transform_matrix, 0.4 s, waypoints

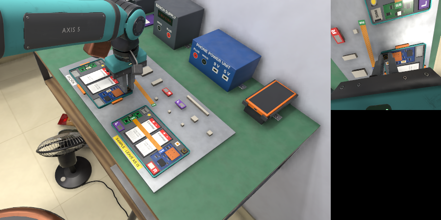R 543 351 33, 0 0 -100, -95 -30 0, 14. Camera 409 -185 561, 30 59 -75, 93 -37 8
matrix: 0.299 -0.954 -0.002 0.543 -0.954 -0.299 0.001 0.351 -0.001 0.002 -1.000 0.033; gripper: 0.014

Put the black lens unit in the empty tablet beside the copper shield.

matrix: 0.299 -0.954 -0.001 0.543 -0.954 -0.299 -0.005 0.351 0.004 0.002 -1.000 0.027; gripper: 0.012
